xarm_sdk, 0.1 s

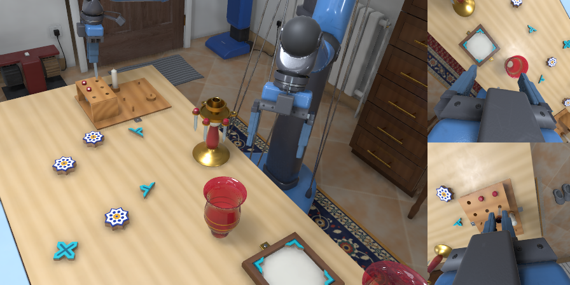R 611 -291 179, 11 -1 -99, -14 -99 0, 16. L 485 464 314, 26 22 -94, 64 -77 0, 94. Base. Camera 972 897 843, -46 -61 -64, -83 55 7
right.set_servo_cartesian([611.2, -291.1, 179.3, -179.9, -6.4, -7.9])
right.set_gripper_position(146)
left.set_servo_cartesian([485.0, 464.0, 314.4, 180.0, -20.2, 40.0])
left.set_gripper_position(850)
base.move(0.0, 0.0, 0.0)

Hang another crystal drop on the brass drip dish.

right.set_servo_cartesian([600.9, -276.4, 211.2, -179.9, -6.4, -3.4])
right.set_gripper_position(120)
left.set_servo_cartesian([485.1, 463.9, 314.3, 180.0, -20.2, 40.0])
base.move(0.0, -0.1, 0.0)
